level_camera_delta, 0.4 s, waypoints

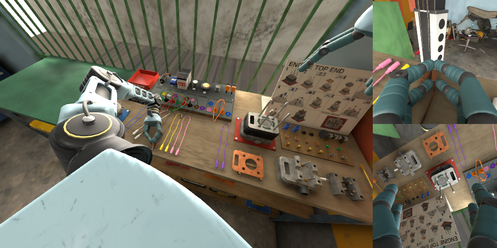R 354 172 272, 0 100 0, -74 0 68, 112, tips 19 -66 131, 19 66 131, -19 66 131, -19 -66 131. L -167 549 303, 5 26 -97, -100 0 -5, 0, tips 19 5 131, 19 -8 131, -19 -10 131, -19 9 131. Base. Head 43 54. Camera 1400, 0 81 59, 100 0 0

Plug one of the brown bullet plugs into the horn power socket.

R500499499500500500500 L543442535534507500500t500497499i500504498m500506498r500495498 B500500500 E498499
